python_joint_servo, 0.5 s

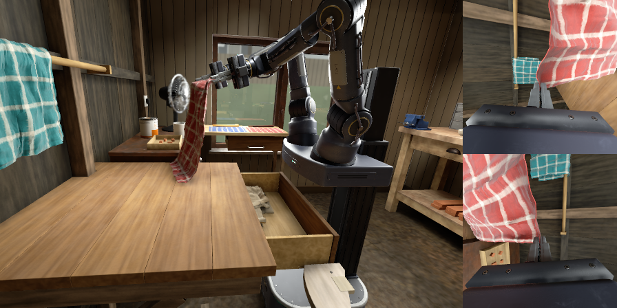R joints -39 16 -24 109 -163 11 60, 591 -91 1188, 91 27 -31, 30 10 95, 2. L joints 4 27 55 114 70 -81 -164, 523 101 1191, 91 28 -31, -30 -9 -95, 2. Torso joints 526. Base. Camera 531 912 1156, -9 -95 -28, -100 9 4
right.servo_j([-0.685, 0.273, -0.427, 1.909, -2.839, 0.189, 1.049])
right.gripper.move(0.002)
left.servo_j([0.071, 0.463, 0.958, 1.984, 1.225, -1.409, -2.860])
left.gripper.move(0.002)
torso.move(0.526)
base.move(0.000, 0.000, 0.000)

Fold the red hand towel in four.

right.servo_j([-0.588, 0.229, -0.343, 1.848, -2.877, 0.051, 1.034])
right.gripper.move(0.000)
left.servo_j([-0.003, 0.468, 0.968, 1.908, 1.319, -1.494, -2.919])
left.gripper.move(0.000)
